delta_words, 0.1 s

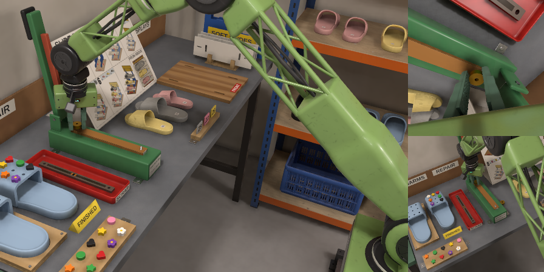R -295 762 1166, -3 100 8, -95 0 -31, 24. Camera 834, 5 54 84, 100 -10 0

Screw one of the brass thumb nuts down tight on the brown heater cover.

R right 1 ccw 15 open 10
